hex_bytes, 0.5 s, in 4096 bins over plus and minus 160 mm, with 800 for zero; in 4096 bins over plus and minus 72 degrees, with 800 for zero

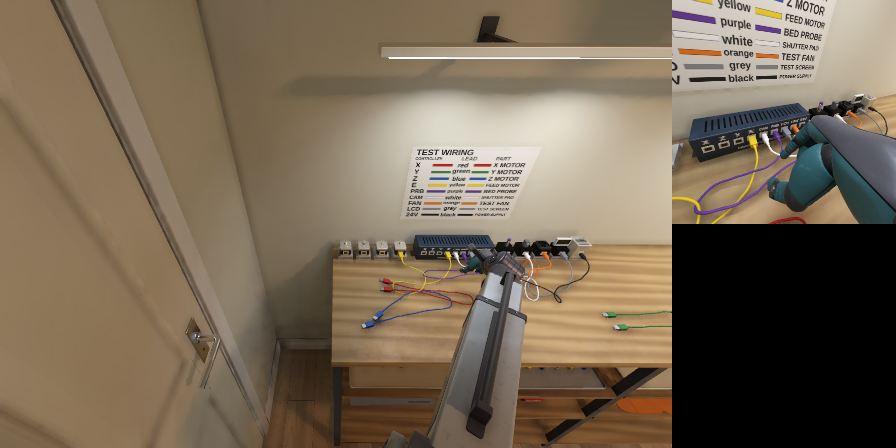R 443 752 689, -35 86 36, 70 -1 71, 14, tips 15 25 122, 15 71 123, 7 36 86, -9 31 78, -19 32 70. Base. Camera 1704, 0 64 77, 100 0 0

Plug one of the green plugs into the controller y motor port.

7F280C7FE800800800DB180080080080080080080080080080080080080080080058D413800
